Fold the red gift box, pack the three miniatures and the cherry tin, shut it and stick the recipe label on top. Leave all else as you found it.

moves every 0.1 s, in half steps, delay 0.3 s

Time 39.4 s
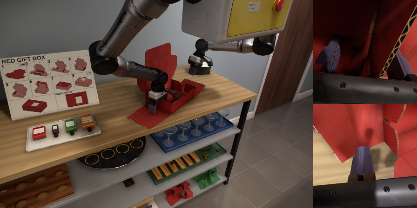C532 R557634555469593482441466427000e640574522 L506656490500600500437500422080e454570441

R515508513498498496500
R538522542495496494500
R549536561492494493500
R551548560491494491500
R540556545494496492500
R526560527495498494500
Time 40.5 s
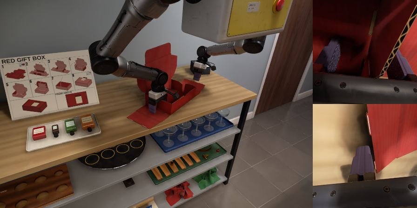C532 R569653570477593472443464427000e627574527 L506656490500600500437500422080e454570441

R496490487499502507500
R494482487503504510500
R491480482507508514500
R487476477509508518500
R484474472510508515500
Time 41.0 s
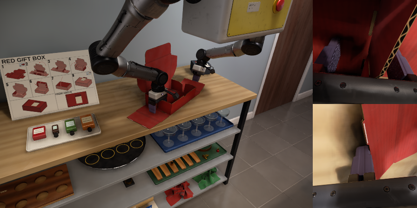C532 R566653567472592472443461428000e629576525 L506656490500600500437501422080e454570441

R481464469509506509500
R479454466506502499500
R476446463503498492500
R471442458500496487500
R476454465499496489500
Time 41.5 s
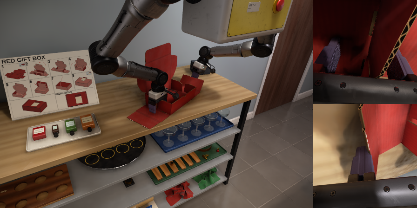C532 R562644562462590481443461428000e638576520 L506656490500600500437501422080e454570441

R489478481
hold
hold
R501502497
R499500494502500495540
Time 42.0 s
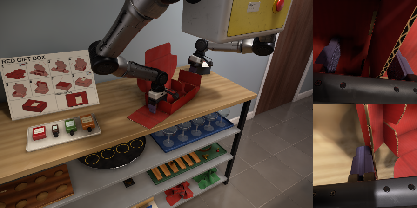C532 R557634555469593481442466426000e640575521 L506656490500600500437501422080e454570441

R494500487508498485540
R486498480515498475540
R478494468517498472540
R471492458518500473540
R462492449518500473540
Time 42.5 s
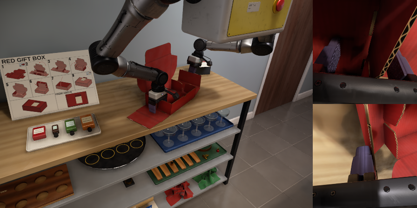C532 R555633553479597487440477424005e637575522 L506656490500600500437501422080e454570441

R461494446516498477540
R462502447507500488500
R467514454
R472522460
R479524470
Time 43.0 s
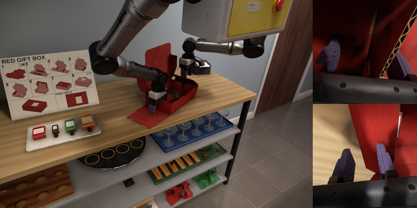C532 R545631541500600500438500421050e625579521 L506656490500600500437500422080e454570441

R489524481
R495526489
R499530494
R503532496
R504532498
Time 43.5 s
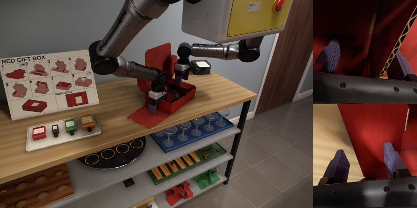C532 R540637534500600500438500422062e620582517 L506656490500600500437500422080e454570441

R504534498
R506536499
R507532501
R506518499
hold
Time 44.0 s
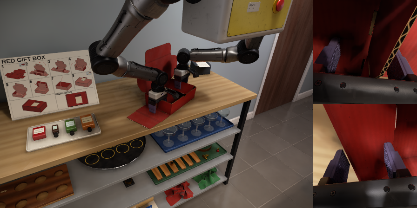C532 R540646534500600500438500422063e619584515 L506656490500600500437500422080e454570441

hold
R504504500503500496460
R505506502506500495460
R505508502510500493460
R506508504510500493500
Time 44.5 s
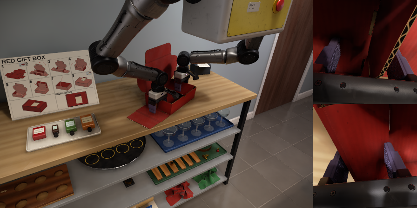C532 R541648535500600501438501422063e618584515 L506656490500600500437500422080e454570441

R509508505506500495460
R511506508503500496460
R511504508499500498460
R508502507498500501466
R505502502495500504500
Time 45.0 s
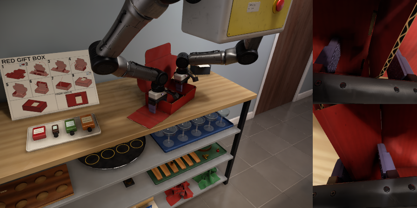C532 R542650536505600507438508422034e617584515 L506656490500600500437500422080e454570441

R502502499494500505500
R501502497494500505500
R501504497495500504500
hold
hold
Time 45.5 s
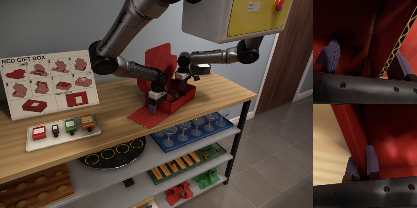C532 R543650537500600501438501421009e619584516 L506656490500600501437501422080e454570441

R501510497500500500505e498498505
R501518497
R503528496
R503538496
R503544496
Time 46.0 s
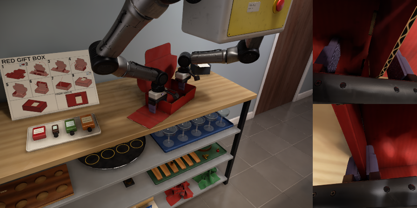C532 R543650537500600500438500421009e619583517 L506656490500600501437501422080e454569441

R505540496
R505534493
R505532493
R505528493499500498505
hold
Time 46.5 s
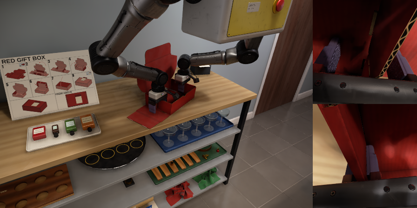C532 R542654538500600501439500421010e618584516 L506656490500600501437501422080e454570441

hold
R505520493 L498474483498500501460
R506514495 L492432475498498501460e460470486
R506510495 L480414472500498500460e446458479
R506508495 L471422463500500500460e444458467
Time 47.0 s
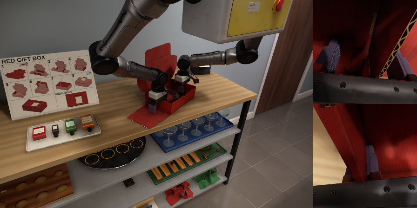C532 R542654538500600500439500421009e618584516 L506654489500600500437500422080e452569440

L459448447499500498460e447462450
L448474434499500498460e450466437
L440504427500500500460e459474429
R503508496500500500500 L442526426500500500461e470482428
L445540427e479486433
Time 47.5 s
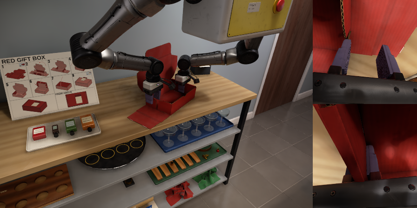C532 R543654538500600500438500421009e618584516 L496637477500600500438500422040e438559429

L450548433e486492443
L458552445
L469552457
L481548474
L492542488
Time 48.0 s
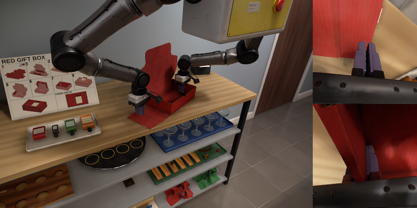C532 R543654538500600500438500421009e618584516 L482648459500600500438501422000e433556412

L499528498
L504514503
L507506505
L507504505
L505502506
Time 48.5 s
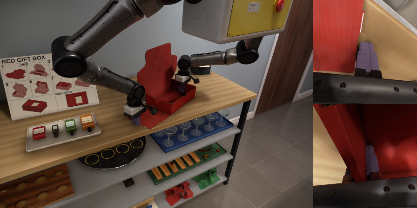C532 R543654538500600500438500421009e618584516 L480657456500600500438501422000e435559411

L505500506
L506498508506500495500
L505496506515500489500
L504492505524500484500
L504488505530498483500e490486460
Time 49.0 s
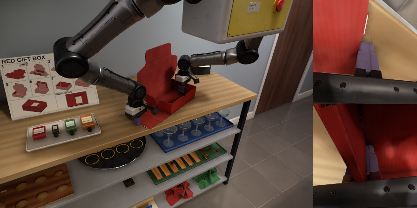C532 R543654538500600500438500421009e618584516 L480657457500600500438500421000e435560412

L507488505528498489500
L507488505524498495500
L508488507521498497500
L509486509521498497500
L511480515526496499500
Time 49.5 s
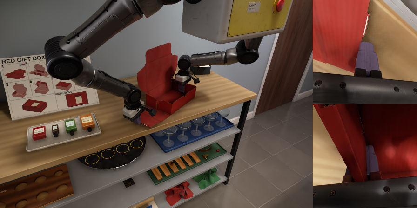C532 R543654538500600501438501421009e618584516 L481655457511597521440524423000e433557403

L517474521529492501500
L523468529521494501500
L528464535510498502500
L534456544502500499500
L536452543493502499500
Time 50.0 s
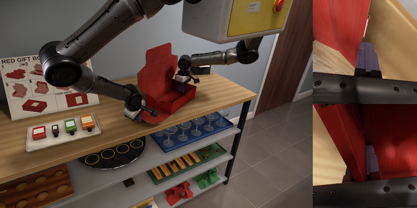C532 R543654538500600501438501421009e618584516 L483649459509591542443539427000e435558391

L532446538488504497500e487490555
L532448538487506495500
L521466525490504498500
hold
hold
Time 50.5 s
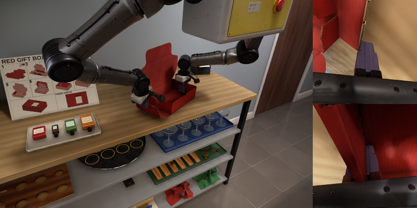C532 R543654538500600501438501421009e618584516 L491635470511593536442535426000e433557402

L499500498
L500500500500500500540
L505498506488500503540
L511498515475500508540
L520494528469502510540
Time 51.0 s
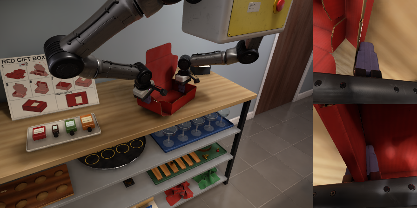C532 R543654538500600501438501421009e618584516 L492634471511593534442534426000e433557404

L528492535470502512540
L536490547470502512540
L541490553469502510540e541514609
L540496552481500507539e541512589
L537508544493500503500
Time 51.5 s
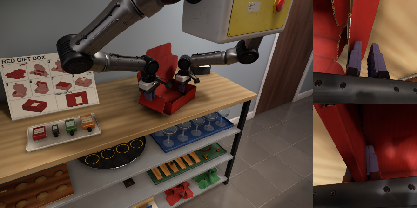C532 R543654538500600501438501421009e618584516 L498632479503600509439509422024e438560424

L530518534
L525522530
L518522520
L510524511
L504528503
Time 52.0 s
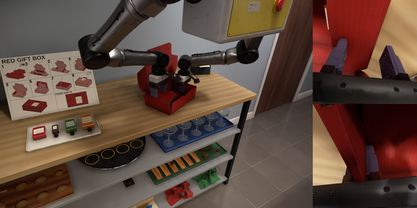C532 R543654538500600500438501421009e618584516 L507634491500600500438500421063e448564440

L499530498
L497530495
L497532493
L497536493e509508500
L497534493
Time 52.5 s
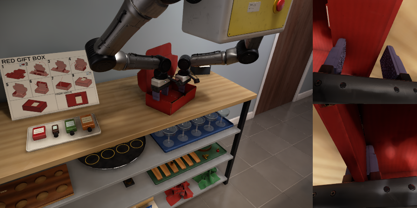C532 R543654538500600500438501421009e618584516 L509641493500600500438500421063e452568441

L497522495
hold
hold
hold
L498504496496500502460
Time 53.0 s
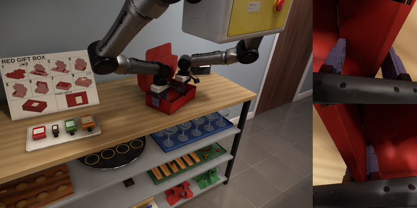C532 R543654538500600500438501421009e618584516 L508648492500600500438500421063e453569440

L497506495494500505460
L497506493490500507460
L496508491490500507500
L493508490494500505460
L492506488497500504460
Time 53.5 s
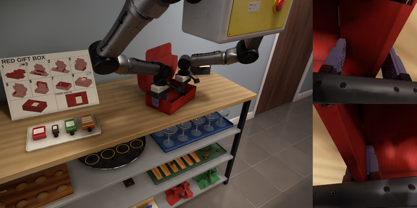C532 R543654538500600500438500421009e618584516 L508648492498600496438496421061e454569442

L492504488498500501460
L494504492502500499466
L497502495505500496500
L497504495505500496500
L497504495502500499500
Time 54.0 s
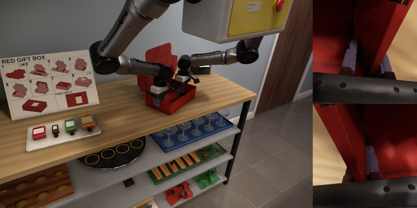C532 R543654538500600500438500421009e618584516 L506649490496600495438494421024e454570441

L498504496502500499500
hold
hold
hold
L502506499496500502512
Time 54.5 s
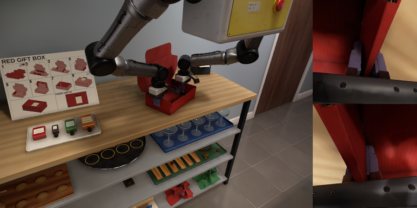C532 R543654538500600500438500421009e618584516 L506649489501600502438502421014e452569437

L503508501
hold
hold
L503508501495500504500
L499502498492500506500
L499500498490500507500
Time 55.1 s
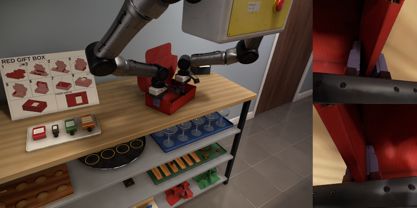C532 R543654538500600500438500421009e618584516 L506650490501600500438501421026e453570438

L499500498490500507500
L500500500494500505500
hold
hold
L499500498500500500490
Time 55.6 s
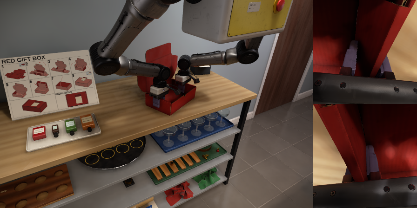C532 R543654538500600500438500421009e618584516 L506650490495600494438492422026e455570441

L499500498500500500490
L498500496500500500490
hold
L502502499498500501490
L502502499497500504490
L502502499497500504491
L502504499495500504492
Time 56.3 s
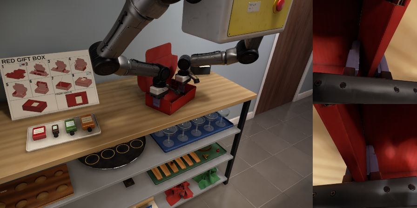C532 R543654538500600500438500421009e618584516 L506650489496600495438493422019e454570441

L502504499495500504492
L502504499495500504493
L503502501496500502495
L503502501500500500495
L503502501502500499495e499498503
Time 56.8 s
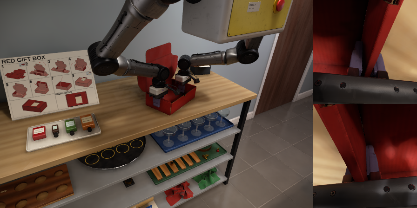C532 R543654538500600501438501422009e618584516 L506650489497600496438495422010e454570440

L503502501504500498500e496498502
L503502501504500498500e497498499
hold
L503502501502500499500
hold
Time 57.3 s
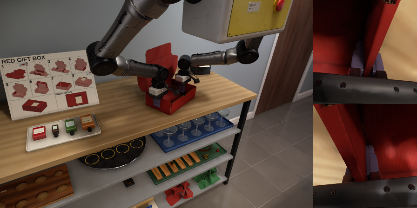C532 R543654538500600501438501422009e618584516 L506650489499600499438499421009e452569439

hold
L503508501502500499505
L503514501
L502522499
L502532499
L502538499
L504534498
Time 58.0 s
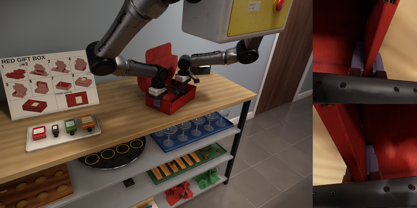C532 R543654538500600501438501422009e618584516 L506650489500600500438500422010e452569438

L504530498500500500505
L505530497
hold
hold
R499502494498500501521 L504512498501500497532
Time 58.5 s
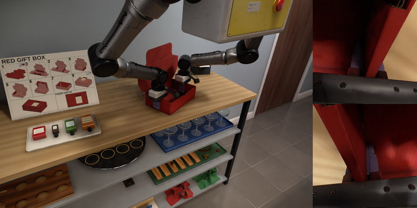C532 R543654538500600501438501422009e618584516 L505654489499600500438499421010e454571438

R502498495 L503500496
R502496495 L502496495
R501494497 L501496497
R500490500 L500488500
R501476502 L500476500
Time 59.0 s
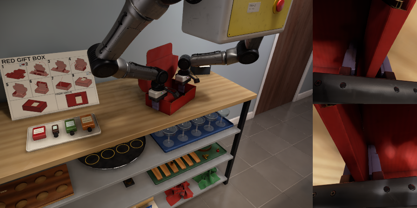C532 R543653537500600500438500422023e619584516 L506654489500600500438500421036e453571438

R504446503 L499446494e476478500
R508418507498500501500 L498418483e462466494
R516410524494500505500 L493412461500504500500e454464478
R525418539489500510500 L488424437500506500500
R529432560479500517500 L473450415498508501500
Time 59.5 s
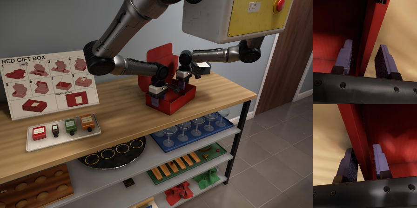C532 R544642538500600499438499422030e623581519 L506642487500600500438500422042e448566437

R524440577471500523500 L456472408498512501500
R516444588466500525500 L438492412500514500500e449458418
R510446586465500528500 L425504418500512500500e451450417
R509456569471500523500 L412506431498512501500
R507468548479500517500 L403506445498514501500
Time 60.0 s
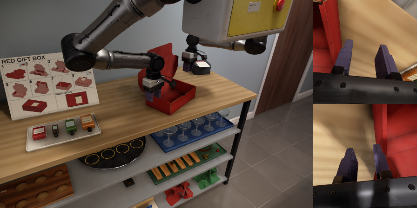C532 R551623555483596478440473425030e631573528 L496629466500600501431500428042e434557419

R503484525489500510500 L389508458500514500500
L377508470499514498500
L373506476500514500500e477438451
L374506478500514500500e483444459
L375506476500514500500e489454463
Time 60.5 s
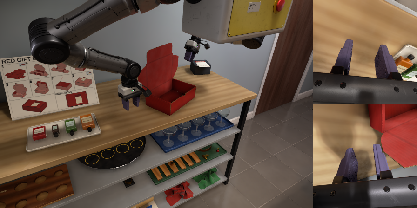C532 R552615566471588463446453431030e629569533 L472631453500600500423500436042e426544402

L375508476500514500500e492460469
L375508476500514500500
L373506476500514500500
L373506476501514502500
L376506477501514502500
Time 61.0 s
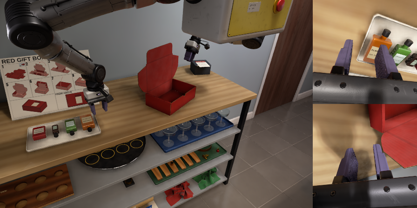C532 R552616566471588463445453431030e629569532 L433633445501600500415501448042e422529389

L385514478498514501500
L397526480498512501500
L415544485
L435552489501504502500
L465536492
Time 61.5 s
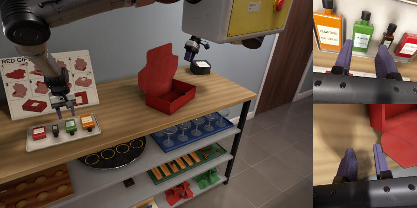C532 R552616566471588463445453431030e629569532 L401637439501600500409500458042e421529390

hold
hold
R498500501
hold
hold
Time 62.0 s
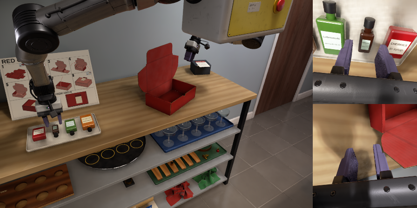C532 R552616566471588463445453431030e629569532 L392644437500600500408500460042e423535395

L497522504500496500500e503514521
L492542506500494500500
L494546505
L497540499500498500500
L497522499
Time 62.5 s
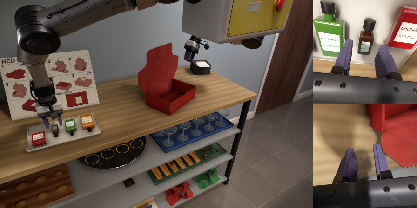C532 R552616566471588463445453431030e629569532 L391648438500600500409500458042e424538399

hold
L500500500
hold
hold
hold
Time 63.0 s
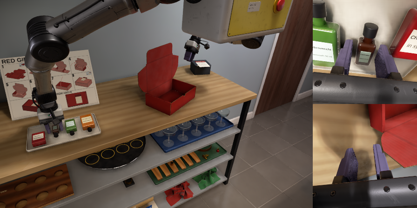C532 R552616566471588463445453431030e629569533 L391653438500600500410500457042e426543402

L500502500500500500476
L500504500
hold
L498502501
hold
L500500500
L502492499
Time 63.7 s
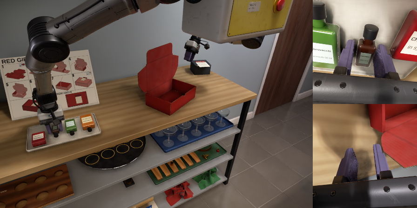C532 R552616566471588463445453431030e629569532 L391654438500600500410500457028e426544402

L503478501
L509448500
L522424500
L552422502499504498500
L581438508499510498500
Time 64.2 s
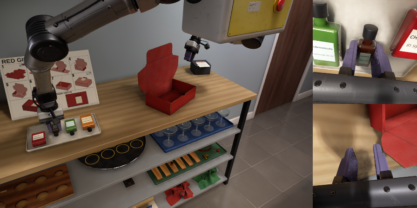C532 R552616566471588463445453431030e629569532 L391651438500600500410500457027e424538399

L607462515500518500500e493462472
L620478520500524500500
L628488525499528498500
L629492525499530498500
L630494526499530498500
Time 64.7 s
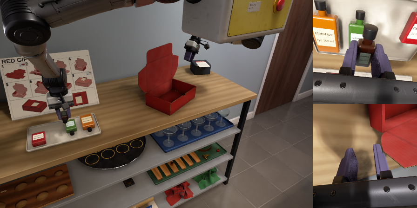C532 R552616566471588463445453431030e629569533 L411635441499600500406499466027e421526388

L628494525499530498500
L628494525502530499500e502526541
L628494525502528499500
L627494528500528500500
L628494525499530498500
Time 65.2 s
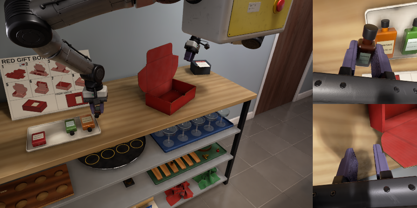C532 R552616566471588463445453431030e629569533 L443632447500600499400500491027e421530392

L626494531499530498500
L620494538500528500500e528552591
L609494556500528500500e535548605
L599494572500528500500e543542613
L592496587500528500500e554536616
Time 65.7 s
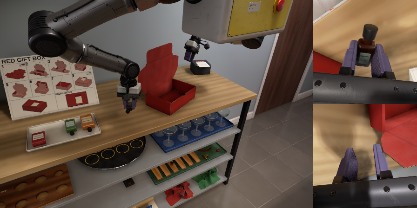C532 R552616566471588463445453431030e629569533 L481631455500600500402500521027e427545414

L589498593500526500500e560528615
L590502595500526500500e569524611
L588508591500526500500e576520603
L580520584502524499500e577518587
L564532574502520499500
